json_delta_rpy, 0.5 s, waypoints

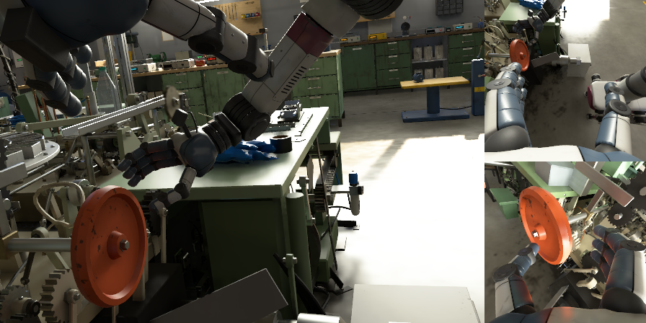R 779 -249 899, 71 59 -39, 71 -59 40, 87, tips 0 -53 145, 23 51 147, 0 52 146, -23 51 147. L 520 171 1119, -1 -84 -54, -100 3 -4, 126, tips 0 76 145, 23 -74 147, 0 -74 147, -23 -74 147. Camera 362 504 1132, 28 -93 -24, -96 -26 -12

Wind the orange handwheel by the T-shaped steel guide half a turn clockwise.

{"right": {"position": {"x": -52.4, "y": -27.0, "z": 47.4}, "rotation": {"roll": 0.1, "pitch": 0.1, "yaw": 0.3}, "grip": 0.70, "thumb": {"thumb_x": 0.0, "thumb_y": -0.5, "thumb_z": -0.3}, "index": {"index_x": 0.0, "index_y": 0.5, "index_z": 0.0}, "middle": {"middle_x": 0.0, "middle_y": 0.5, "middle_z": 0.0}, "ring": {"ring_x": 0.0, "ring_y": 0.5, "ring_z": 0.0}}, "left": {"position": {"x": -0.5, "y": -0.3, "z": 0.3}, "rotation": {"roll": 0.1, "pitch": 0.0, "yaw": 0.0}}}
